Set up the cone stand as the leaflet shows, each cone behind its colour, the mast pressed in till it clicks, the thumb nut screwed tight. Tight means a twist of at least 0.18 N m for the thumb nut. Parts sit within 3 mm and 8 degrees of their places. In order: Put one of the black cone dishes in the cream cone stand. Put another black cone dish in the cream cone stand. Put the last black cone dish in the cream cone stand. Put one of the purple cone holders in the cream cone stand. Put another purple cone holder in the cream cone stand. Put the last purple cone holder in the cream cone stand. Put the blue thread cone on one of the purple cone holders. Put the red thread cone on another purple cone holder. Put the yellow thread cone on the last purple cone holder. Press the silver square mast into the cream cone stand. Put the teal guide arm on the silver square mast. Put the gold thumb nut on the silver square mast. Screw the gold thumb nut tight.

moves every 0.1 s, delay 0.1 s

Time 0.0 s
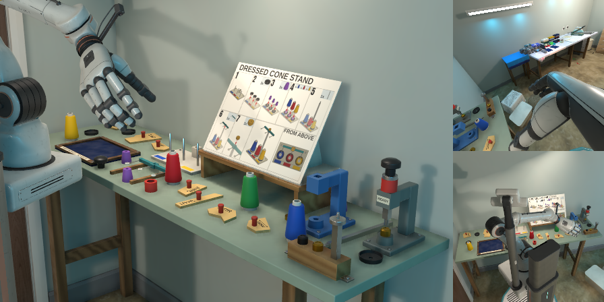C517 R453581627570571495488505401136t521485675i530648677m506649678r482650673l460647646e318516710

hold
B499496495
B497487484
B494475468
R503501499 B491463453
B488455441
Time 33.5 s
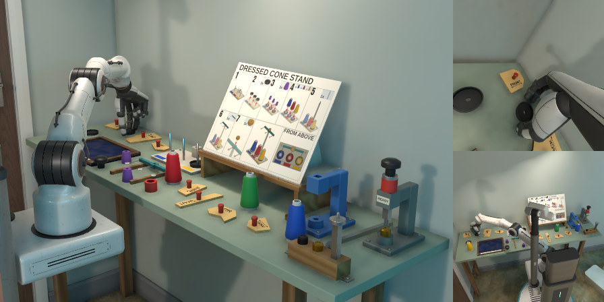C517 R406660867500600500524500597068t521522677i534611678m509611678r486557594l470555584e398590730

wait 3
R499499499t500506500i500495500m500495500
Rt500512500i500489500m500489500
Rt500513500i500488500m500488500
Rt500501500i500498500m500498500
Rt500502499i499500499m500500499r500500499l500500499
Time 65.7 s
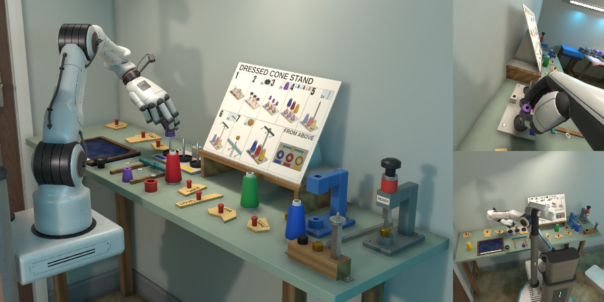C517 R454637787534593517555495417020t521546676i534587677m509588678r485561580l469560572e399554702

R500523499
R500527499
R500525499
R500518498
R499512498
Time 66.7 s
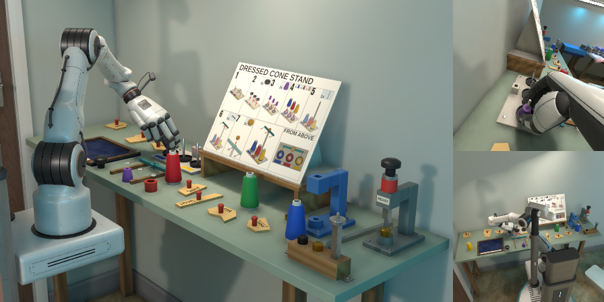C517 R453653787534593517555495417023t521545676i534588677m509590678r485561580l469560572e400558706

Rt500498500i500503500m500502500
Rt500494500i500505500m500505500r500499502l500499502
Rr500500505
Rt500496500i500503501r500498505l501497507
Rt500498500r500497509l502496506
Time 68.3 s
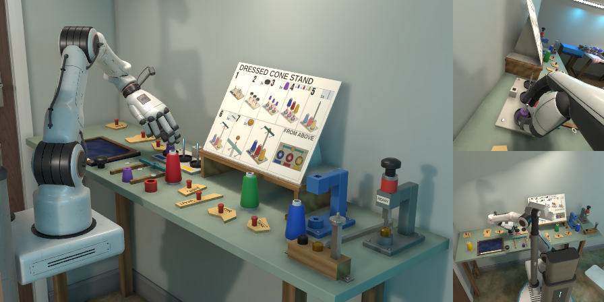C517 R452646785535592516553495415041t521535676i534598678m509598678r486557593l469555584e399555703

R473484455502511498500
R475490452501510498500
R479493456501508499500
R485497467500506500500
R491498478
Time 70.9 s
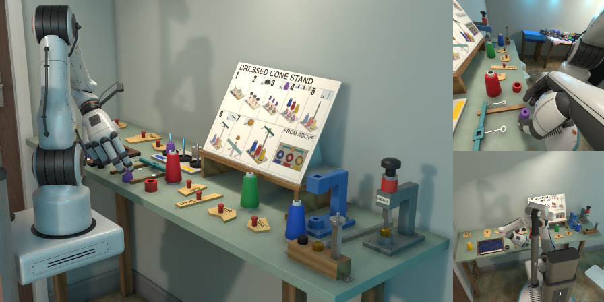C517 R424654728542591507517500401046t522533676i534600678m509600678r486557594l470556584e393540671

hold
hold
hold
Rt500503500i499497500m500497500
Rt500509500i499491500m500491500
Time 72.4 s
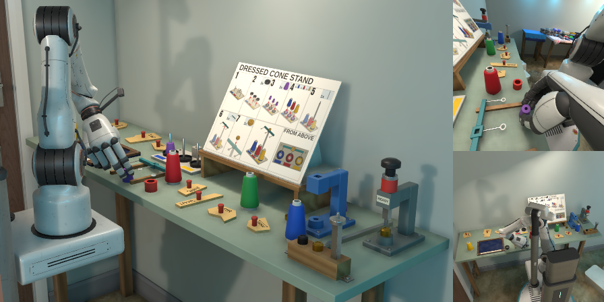C517 R424657728541591507517500401020t522544676i534586678m509586678r486557589l470556580e393540672

Rr500501496l501501497
Ri499496499r500501496l500501497
Rt501510498r500501496l500501497
Rr500501496l500501497
Rl500501497
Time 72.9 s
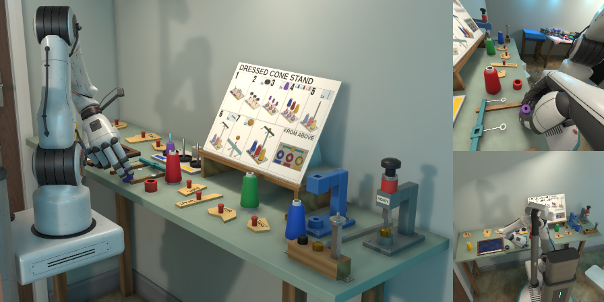C517 R424657728541591507517500401020t522544677i534586678m509586678r486558583l469558575e393540672

Ri499495498m499495498r499502498l500501498
Rt501510497r499502498
hold
Rr500501499
R501496500r500501499
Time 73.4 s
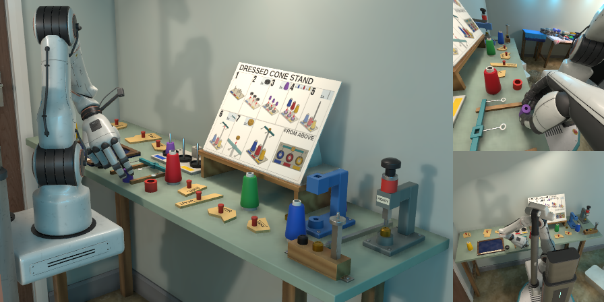C517 R424657728541591507517500401020t522545676i534586678m508586678r486560580l469559572e393540672

R501488500t500508498i500496499m500496499
R505478504500499500500
R512471510500495500500i499496499
R521468520500492500500t501509498i499495499m500495498
R530469528500491500500t501510497
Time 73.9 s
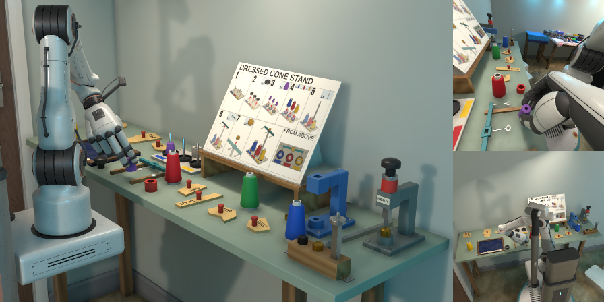C517 R429645733540591510524500403020t521545676i534586678m508586678r486561579l469559572e393539667

R535472531500490499500t501511497i499494498m500494498
R533476528500492499500
R526481523501494499500
R519487516501496498500
R513491510501497498500
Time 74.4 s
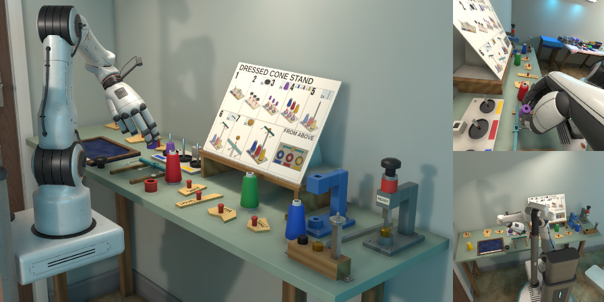C517 R443634746538591515536500407019t521545676i534586678m509586678r486561579l469559572e395539670

R510493508501497499500
R513491511500497499500t501507498i499496499m500496498
R520487517500496499500
R528484525501493500500
R534483531501491500500t501509498
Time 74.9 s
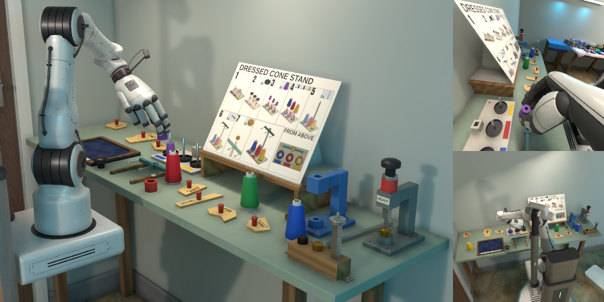C517 R453627756537591518543500410020t521544676i534586678m509586678r486561579l469559572e397541675

R535489534500491499500t501510497i499495498m500495498
R531500533501491499500t501511497i499494498
R522510525501492499500t501512497m500494498
R511515512
R503513503
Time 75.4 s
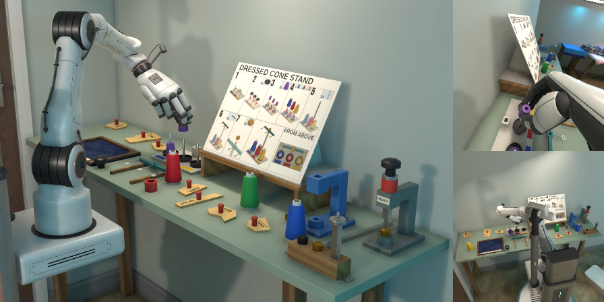C517 R466628771535591522555499416020t521545676i534586678m509586678r486561579l469559572e401544683

R500506499
hold
Rt501507498i499496499m500496498
hold
hold
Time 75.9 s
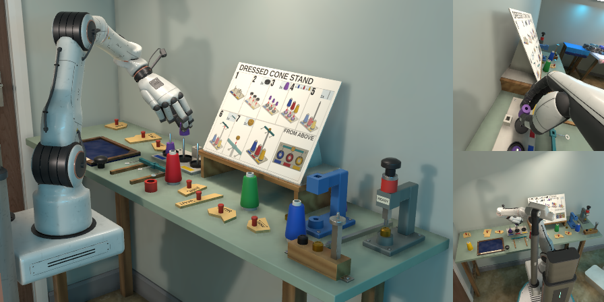C517 R467630771535591523555500417020t521544676i534586678m509586678r486561579l469559572e401545685

hold
hold
R499499498
hold
R500499499
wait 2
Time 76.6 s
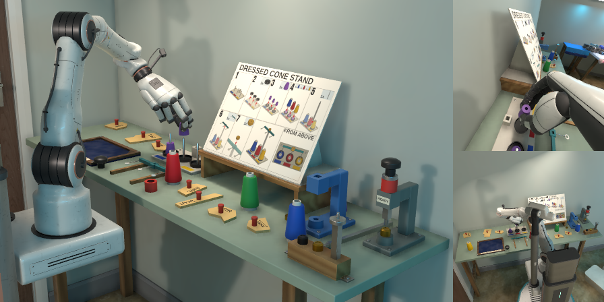C517 R466630771535591523555500417020t521544676i534586678m509586678r486561579l469559572e401545684

R500501499499500502500
R500503500497500503500
R500504500497500502500
R500504499497500502500
R500503499
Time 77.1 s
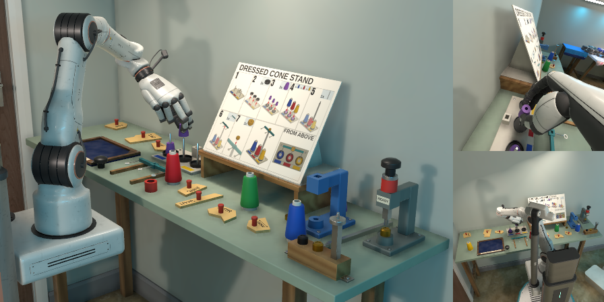C517 R466632771533592520555498417020t521544676i534586678m509586678r486561579l469559572e402546687

R500504499
R500505499
R500505499500500500500
R500504499
R500504499
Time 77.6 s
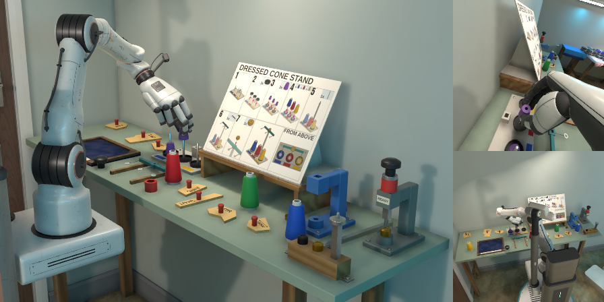C517 R466635771532593518555498417020t521544676i534586678m509586678r486561579l469559572e403546688

hold
hold
hold
R499506498
R499515498
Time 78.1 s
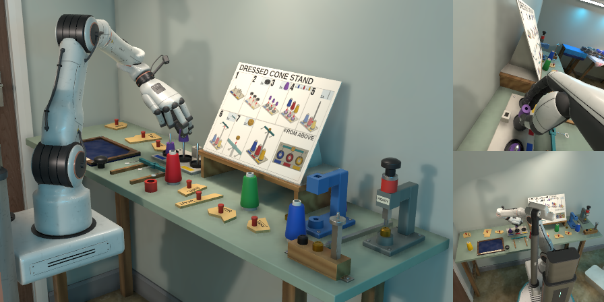C517 R466636771531593518555498417020t521544676i534586678m509586678r486561579l469559572e403547689

R500523499
R500527499
R500525498t502508499
R500519498t502509498i499495499m499495498
R500512498t502510498m499494498
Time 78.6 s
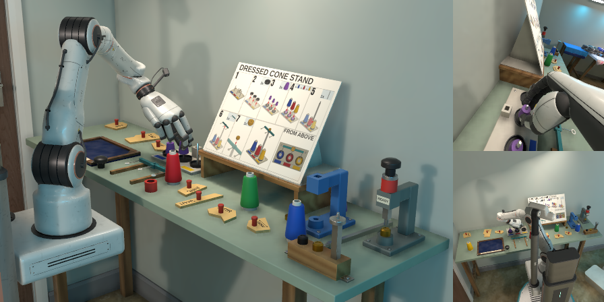C517 R466648771532593518555497417020t522544676i534586678m509586678r486561579l469559572e403549692

R500508499t501508498i499496499m500496498
Rt500503499i500499499m501499499
R500500499t500499500i500501500m501501500
Rt500499500i500501500m500502500
R500500499t500498500i500502500m500502500
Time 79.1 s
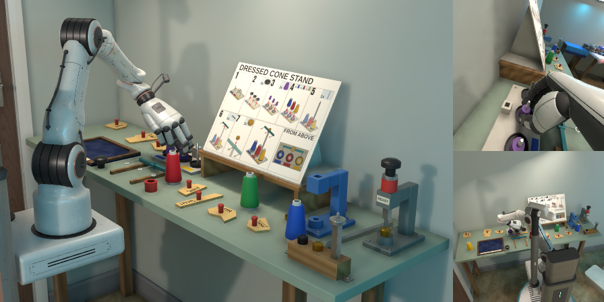C517 R466652771532593518555498417022t522543676i534587678m509587678r486561579l469559572e404550694

Rt500497500i500503500m500503500
Rt500494500i500507500m500507500r500499502l500499502
Ri500507500m500507500
Rt500498500r500497508l501497507
Rr500498506l501499504
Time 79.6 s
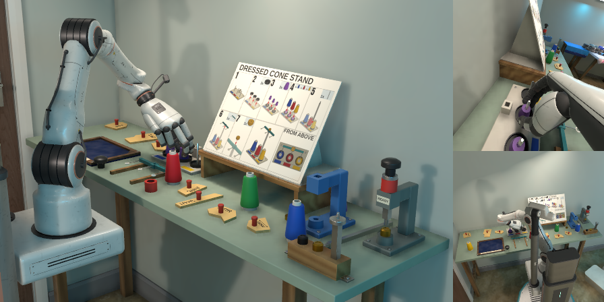C517 R466653771531593518555498417036t522537676i534595678m509595677r486560582l469558574e404550694

Rl502497505
Rr500500503l501498504
Rt499500500l501498504
Rr500500503
Rr500500503l500500502
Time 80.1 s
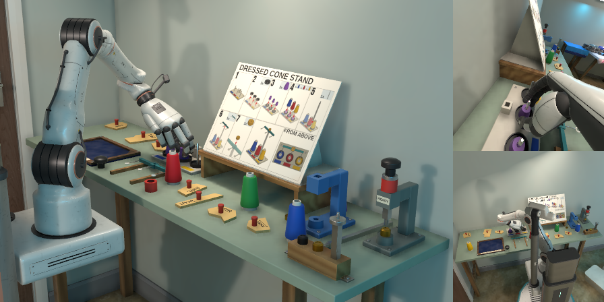C517 R466652771531593518555498417036t521538676i534596678m509595678r486558590l470554582e404550694

R500498499r500500503l500501502
R500492499r500500503
R500483499
R500472498
R500464498
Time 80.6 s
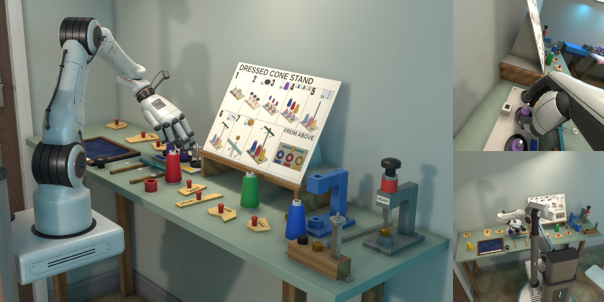C517 R466646771531593518555498417036t521538676i534596678m509595678r486558594l470555584e403548692

R502461497
R504464495
R508477491
R509489489
R507497492
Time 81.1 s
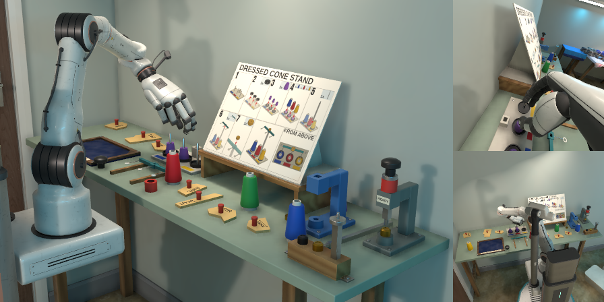C517 R468631769531593519555498417036t521538676i534596678m509595678r486558594l470555584e403545686

hold
hold
hold
Rt500498501i500503501m500499500
Rt500487502i498516503m499490495
Rt500469503i496534503m498473469
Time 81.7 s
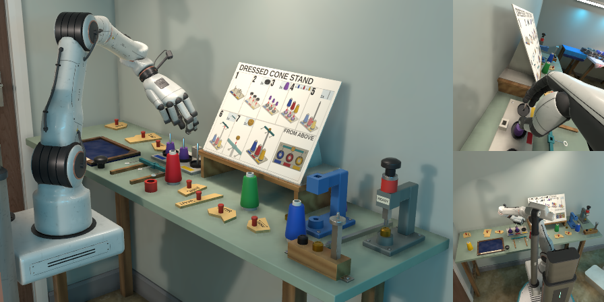C517 R470631768531593518555498417039t521536677i534598679m509595677r486558594l470555584e403545685

Rt501461500i491542498m499471447
Rt501461496i491534495m500483444
Ri496519496m501496467
Rt500488497i496507497m501496486
Rm501498492
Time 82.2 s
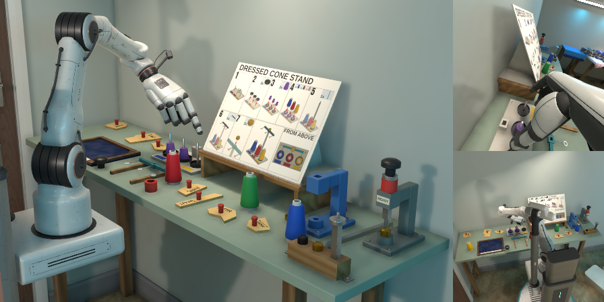C517 R470631768531593518555498417096t522488676i524647677m508564614r486558594l470555584e403545685

hold
hold
Ri500506498
R501497498t500509502i500499500
R503491493500499500500t500515502i500493500
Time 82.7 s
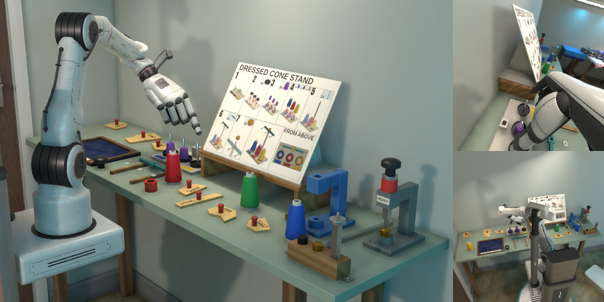C517 R470631768531593518555498417094t522486675i521642678m509562606r486558594l470555584e403545685

R507483486500498500500t500516501i500491500
R512472477500497500500t500512500i500492499
R515463470500496499500t500510499i500492499
R518456465500495499500t500512500i500489500
R520453463500494498500t500513500i500489500
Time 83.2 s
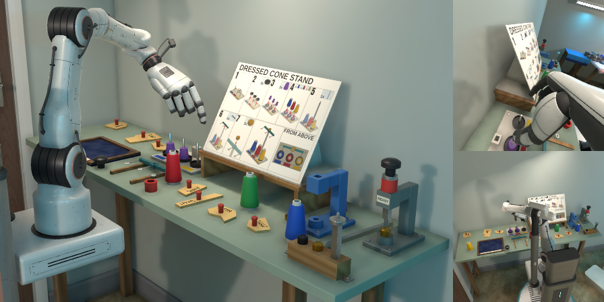C517 R475618757531593520560497420067t522507676i522628678m509562606r486558594l470555584e402541674

R521452462500495498500t500512500i500488500
R521453461500495498500t500510500i500489500
R522455460500494498500t500509500i500489500
R525457458500493498500t500501500i500497500m500500499r500500499
R528462456500493498500t500506499i500493499m500500496r500500497l501501498
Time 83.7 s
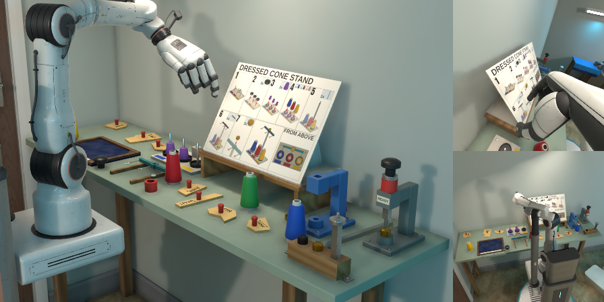C517 R487593737530592525569497428041t522524677i522610678m509562606r486558594l470555584e395537651

R531468455500492498500t500502500i500498500m499500500r500499500l501500500
R535474453501490497500i500496500m500500501
R538480452501489497500t500506500i501492500m500500498r500500498l500500499
R539488453501489497500t499500500i499500500m500500501r500500501l500500501
R539493455501490497500i499503500
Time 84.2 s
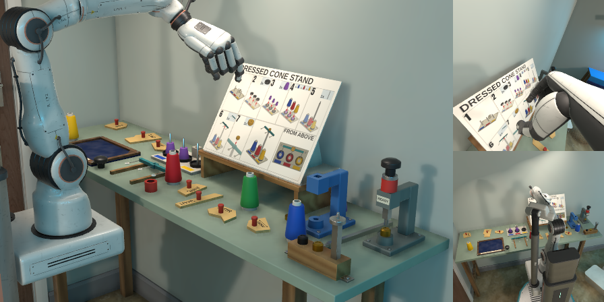C517 R507578711527591533583495444032t522529676i522602678m509562603r486557592l470555583e382538639

R540499456502489497500i499505500
R540503457502489497500
R541505456502489497500
R541505456502489497500
R541506457501489497500
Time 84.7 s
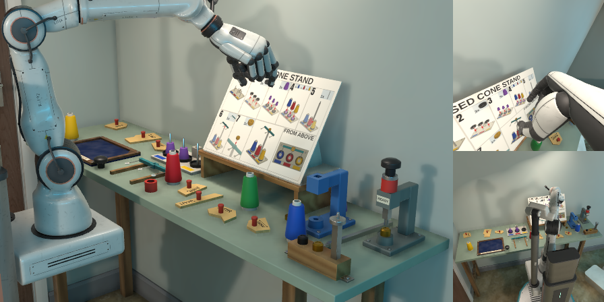C517 R528579688521589541593495464037t521526676i521607678m509562606r486557594l470555585e383538646

R541507459500489496500
R541510461500487496500
R541514463498486496500
R543519466496483496500
R545523469493480495500
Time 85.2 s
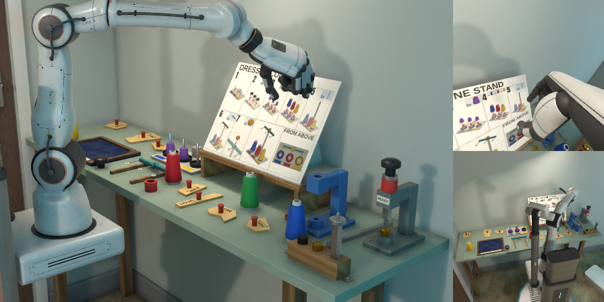C517 R550585668514589543599489492037t521526676i521607678m509562606r486557594l470555585e406538648

R545529473491478494500
R543534479488476493500
R540538485486475492500
R536540491485475492500
R531538494485477493500
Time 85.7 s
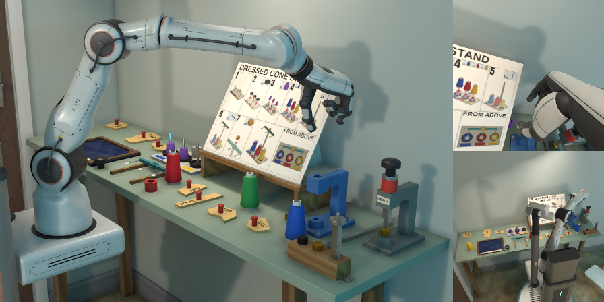C517 R570601656509596527592482535037t521526676i521607678m509562606r486557594l470555585e432546642

R527534495486479493500
R521527496489483494500
R514518498493489496500
R508510499496494497500
hold
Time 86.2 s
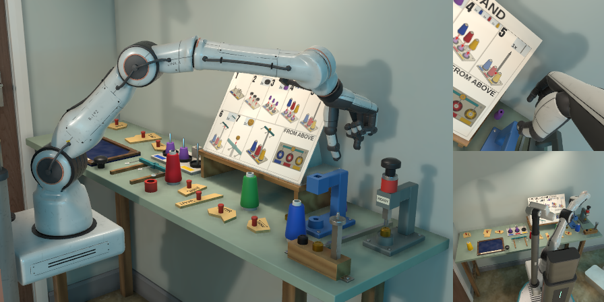C517 R583616653512599509575485565037t521526676i521607678m509562606r486557594l470555585e451559639

hold
hold
R498499500500500500500
R498499501t500502500i500498500
R497502506500501500500t501504500i501497500m500500499r500500499l500500499
R495506513500502499500t500502500i500499500m501500500r499500500l501500500
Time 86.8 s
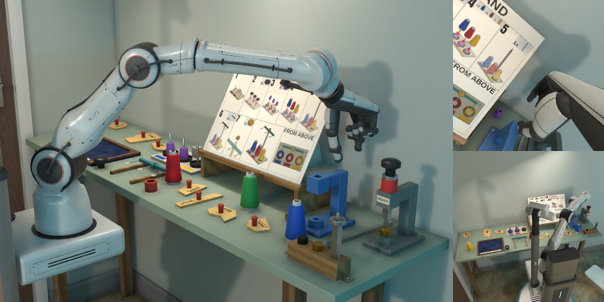C517 R583617653512599509574485566036t521527676i521607678m509562606r486557594l470555585e452559639

R494515518500503499500i500499500m500500501l501500500
R494522519500504499500t500499500m500500501
R496528514
R498527507500501499500
R500528502
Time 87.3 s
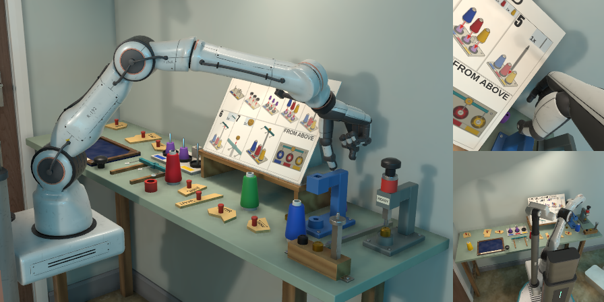C517 R581628661514599508577484562034t521528676i522605678m509562606r485557594l470555585e449556643

R500528501
R500527501
R500527501
R500524501
R500519501
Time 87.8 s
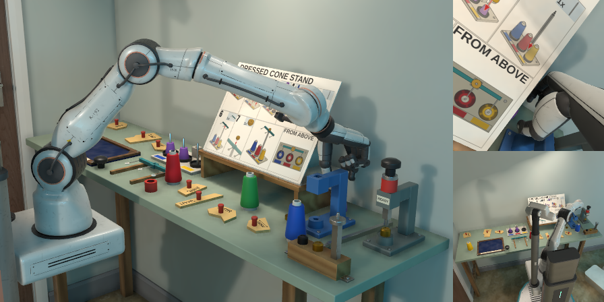C517 R582644662514599508577484562034t521528676i522605678m509562606r485557594l470555585e452559643

R500509501
R499503500
hold
hold
hold
hold
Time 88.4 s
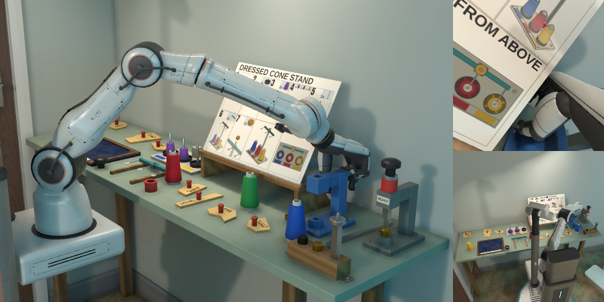C517 R582648662514599508577484562034t521528676i522605678m509562606r485557594l470555585e453559643

hold
R498498501
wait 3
R498500501
R498501502
R497502503
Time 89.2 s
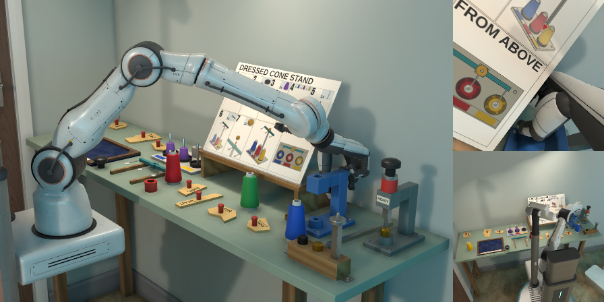C517 R582648663514599508577484562034t521528676i522605678m509562606r485557594l470555585e453559643

R497503504
R497503504
R498502504
R498502503
R497503503
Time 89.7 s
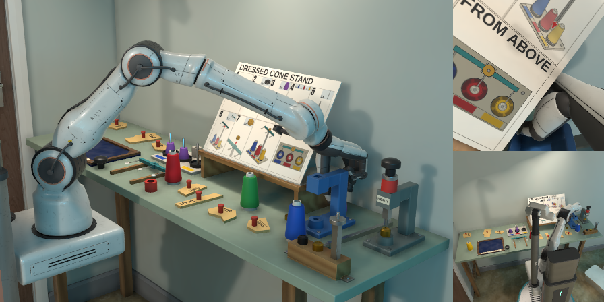C517 R581650664514599508577484562034t521528676i522605678m509562606r485557594l470555585e453559643

R497504503
R498503503
R498504502
R498504500
R499504500
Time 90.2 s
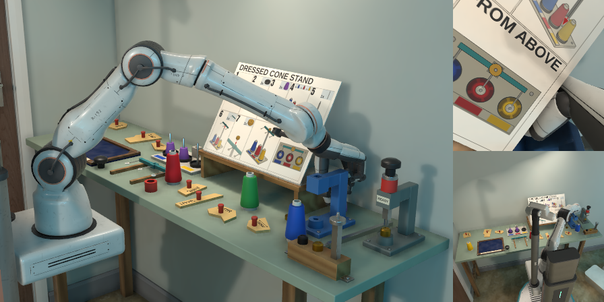C517 R581652666514599508577484562034t521528676i522605678m509562606r485557594l470555585e453559644

R499504500
R499504500
R499504500
R499503500
hold
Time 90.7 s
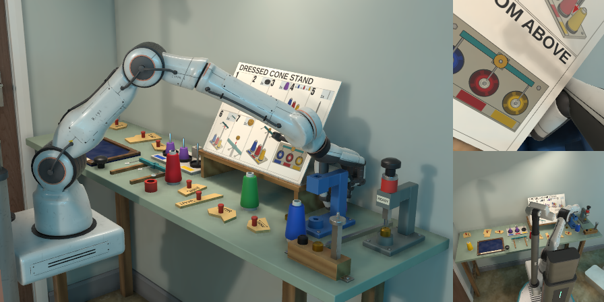C517 R581655666514599508577484562034t521528676i522605678m509562606r485557594l470555585e454560644

hold
hold
Rt500505500i500495500
Rt500510500i500490500
Rt500511500i500488500
Rt500510500i500488500
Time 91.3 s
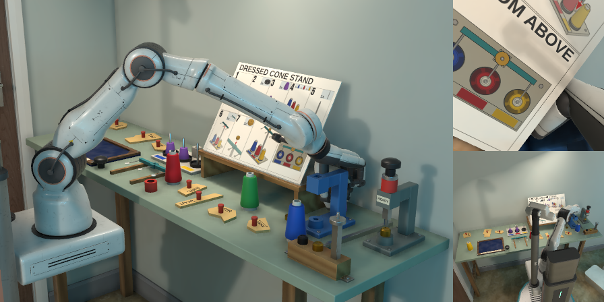C517 R581656666514599508577484562021t521537676i522597678m509562606r485557594l470555585e454560644

Rt500510500i501488500
Rt500509500i501489500
Rt500505500i500497500
Rt500502499i500495498m500500499r500501499l500500499
Rt501506497i501491496m500500496r500501496l500501497
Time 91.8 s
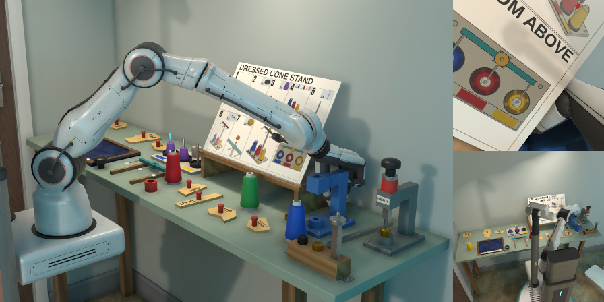C517 R581656666514599508577484562010t521543677i522589679m509562606r485557594l470555585e454560644

Rt501510496i502487495m500499495l501500496
Rt502512497i502489497m500500495r500500496l501501496
Rt501513497m500500495r500500496l501501496
Rm500500495r500501496
Ri501489497m500500496r500501496l501501497
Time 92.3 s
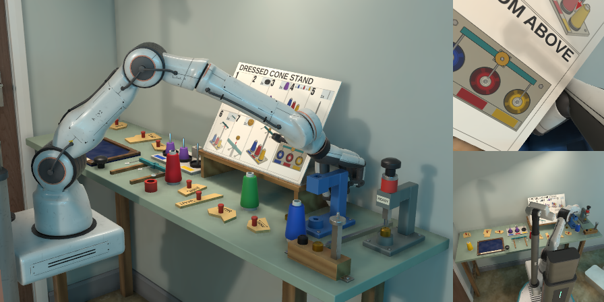C517 R581656666514599508577484562010t521543676i523586678m509562599r486557588l470557579e454560644

Rm500500496r500501496l500501497
R499495499t502512497m500500496r500501496l500501497
R499487497m500500496r500501496l500501497
R499478495m500500496r500501497l500501497
R499470494
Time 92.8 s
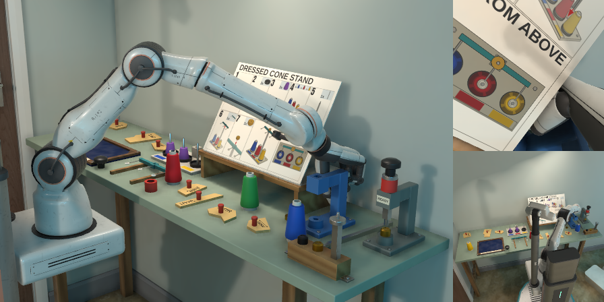C517 R581653665514599508577484562010t522543676i522586678m509562592r486559582l469558574e453560644

R499464494m500501497r499502498
R498456495
R498451495
R498448494499500500500
R496448490496501498500
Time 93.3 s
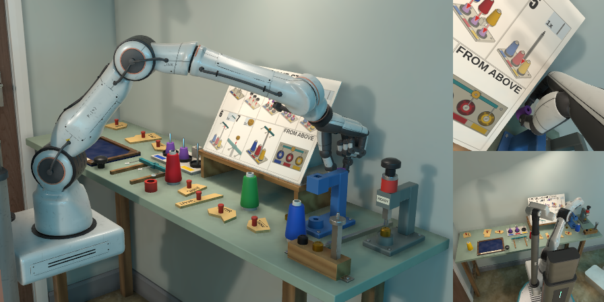C517 R581631662515599508577483562011t522543676i522586678m510563589r485560580l469559572e448556643

R492448482491504494500
R487447476486506490500
R482446476483507489500
R473453488483508490500
R461466507486508492500
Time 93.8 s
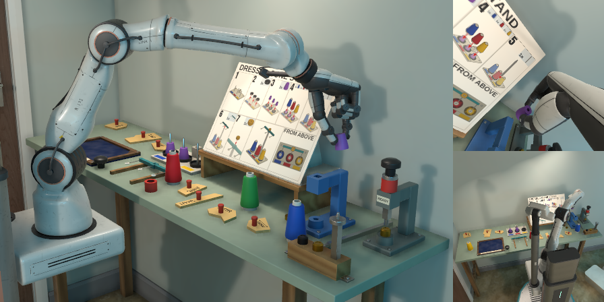C517 R576603650528595486580485557011t522543676i522586678m510563589r485560580l469559572e433546645

R452479525489507494500
R450490535493506496500
R450499541496504499500
R453505543498503501500
R454508544499504501500
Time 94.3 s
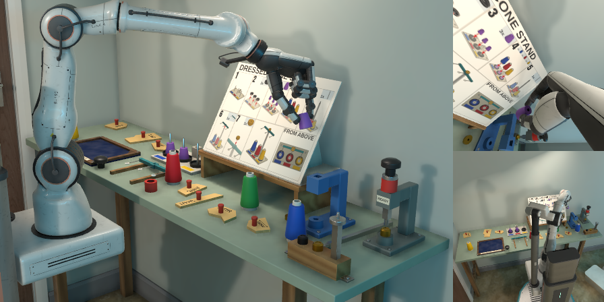C517 R551595665534589470585484550011t522543676i522586678m510563589r485560580l469559572e403537650

R453508545499504501500
R453508545500503501500
R453508545500503502500
R454509544500503502500
R454509544500503502500
